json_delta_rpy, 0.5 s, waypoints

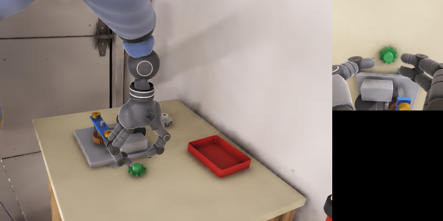R 582 -181 897, 0 1 -100, -95 -30 0, 49, tips 0 -36 159, 15 35 161, -15 35 161. Camera 486 -861 1371, 21 88 -43, 98 -19 8

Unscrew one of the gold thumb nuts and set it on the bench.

{"arm": {"position": {"x": 0.4, "y": 0.3, "z": 6.7}, "rotation": {"roll": 0.0, "pitch": -0.1, "yaw": -0.5}, "grip": 0.35, "thumb": {"thumb_x": 0.0, "thumb_y": -5.0, "thumb_z": 5.0}, "index": {"index_x": 0.0, "index_y": 5.0, "index_z": 5.0}, "middle": {"middle_x": 0.0, "middle_y": 5.0, "middle_z": 5.0}}}
